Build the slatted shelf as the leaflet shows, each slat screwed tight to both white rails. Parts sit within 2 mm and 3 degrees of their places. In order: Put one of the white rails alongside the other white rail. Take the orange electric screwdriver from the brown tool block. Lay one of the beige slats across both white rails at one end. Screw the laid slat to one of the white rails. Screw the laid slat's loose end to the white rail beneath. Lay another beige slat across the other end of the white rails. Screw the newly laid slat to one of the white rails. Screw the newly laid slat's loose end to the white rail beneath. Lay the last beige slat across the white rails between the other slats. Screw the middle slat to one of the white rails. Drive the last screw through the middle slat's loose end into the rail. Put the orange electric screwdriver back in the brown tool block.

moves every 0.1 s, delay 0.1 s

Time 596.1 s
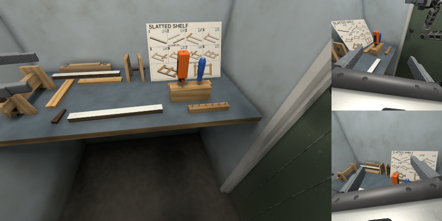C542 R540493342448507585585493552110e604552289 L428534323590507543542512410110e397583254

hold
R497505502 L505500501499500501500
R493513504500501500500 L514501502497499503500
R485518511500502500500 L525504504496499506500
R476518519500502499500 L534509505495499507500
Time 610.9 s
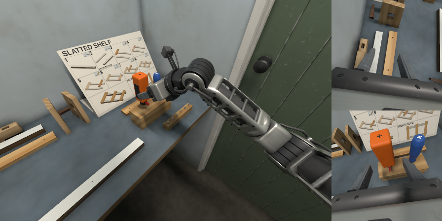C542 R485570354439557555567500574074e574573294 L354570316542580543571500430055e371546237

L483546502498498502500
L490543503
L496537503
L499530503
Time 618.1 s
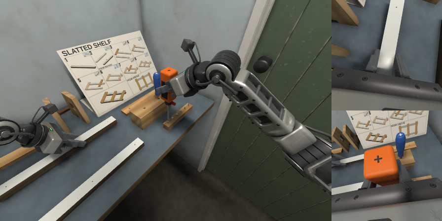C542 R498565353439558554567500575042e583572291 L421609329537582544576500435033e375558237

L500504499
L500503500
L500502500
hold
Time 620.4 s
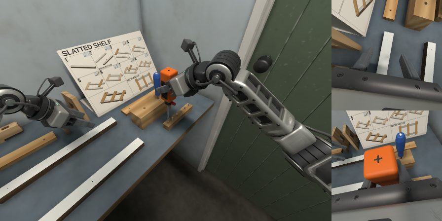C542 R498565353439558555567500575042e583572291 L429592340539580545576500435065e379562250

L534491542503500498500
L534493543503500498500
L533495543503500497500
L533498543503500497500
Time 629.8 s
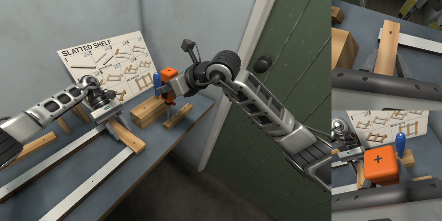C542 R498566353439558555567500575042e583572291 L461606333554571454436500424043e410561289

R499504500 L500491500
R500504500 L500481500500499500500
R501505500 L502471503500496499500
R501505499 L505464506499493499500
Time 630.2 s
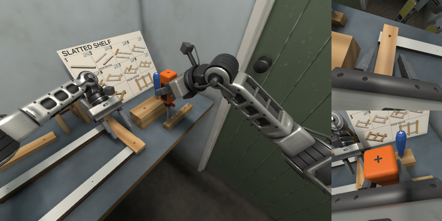C542 R498568353439558554567500575042e583573291 L461600333555571455437500423057e409560289

R501504499 L510460512499488499500
R501503500 L514460519499484498500
L515463521498483497500
L516466521498483497500
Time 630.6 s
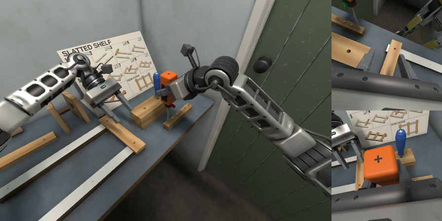C542 R498568353439557555567499575042e584574290 L465585338563569464450500413057e407555291

R500503500 L515470521499482498500
R500502500 L514472521500482498500
R499500500 L513475521500482497500
R499497500 L513475521500482497500
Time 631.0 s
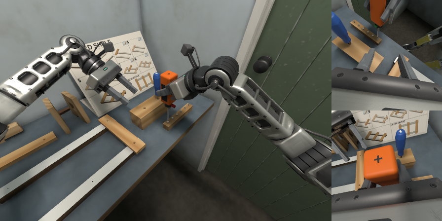C542 R498568353439557555567499575042e584574290 L472572347572566481474500403057e407551292

R499489500 L513476521500482497500
R500479500 L513476520500482497500
R501473501 L513477520500482497500
R502470502 L513477520500483497500
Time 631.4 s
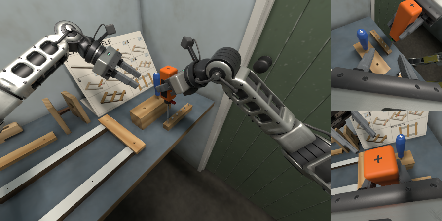C542 R498563353439558554567500575042e583571292 L478560357578563504505500400057e407548293

R510467509500501500500 L513477521501483498500
R518466516 L513477521501483498500
R523470520500502500500 L512480520501484498500
R523477520 L511483518501486498500
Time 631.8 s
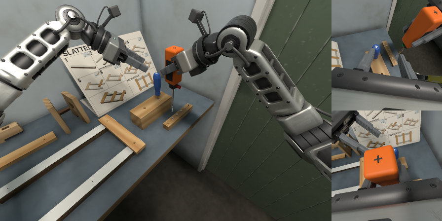C542 R503549358440558555567500574042e583564297 L484550367577560524530500405057e409544295

R520483518500502500500 L508487514501489498500
R517488515 L506491511501491499500
R512493511 L503497507500493499500
R508498507501501500500 L502500504500496499500
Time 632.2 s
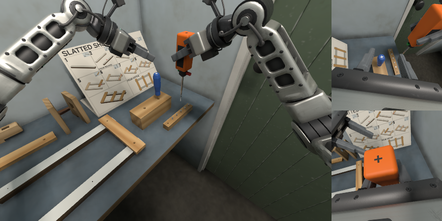C542 R511543366441558556569500572042e585558299 L487545372573558536545500411057e411541296

R504499503 L500501502500498500500
hold
hold
hold
B496500502
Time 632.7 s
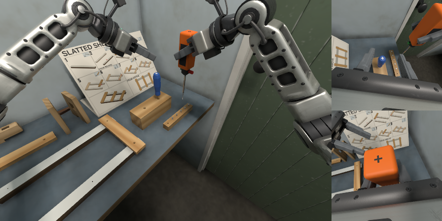C542 R513542367442558557570499572042e586558299 L487545373572558538547500412057e411541296

B486500508
B472500516
R500497498500500500500 B458499523
R499498498 B448498529
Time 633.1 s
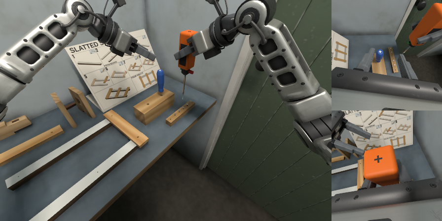C542 R513543367441558557570500572042e586557300 L487545373572558538547499412057e412541299

B442498532
L499500499 B441499533
B445499531
L500500500 B453499526
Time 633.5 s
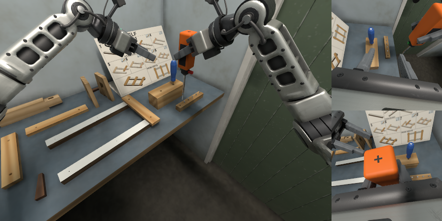C542 R513543367442558557570500572042e586558301 L487545373572558538547500412057e412541301

B465499520
R501500501 L501501501500500500500 B479499512
R501500501 L501501502 B493500506
B501500512
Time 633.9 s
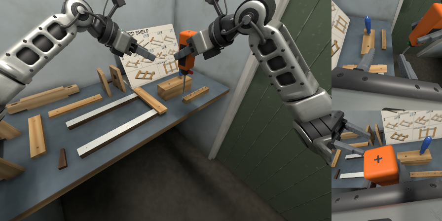C542 R513542367442558557570500572042e586558300 L487545373572557539547500412057e411541297

B502500528
R498499500 L498500500 B500500545
B499500557
L498499499 B500500564
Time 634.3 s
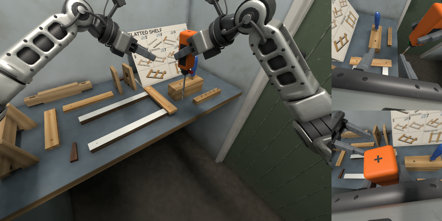C542 R513543367441558557569500572042e585557299 L487545373572558539547500412057e411541296

R499500500 B500500566
B500500562
L500500499 B499500552
B499500539
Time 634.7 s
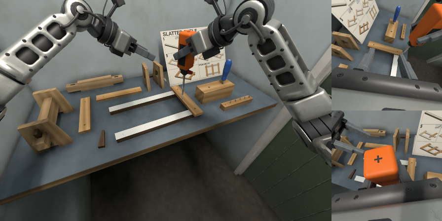C542 R512543367442558557570500572042e587557297 L487545373572557539547500412057e412541298

R502499499 L502500500 B500500522
hold
R503499500 L503500500
hold
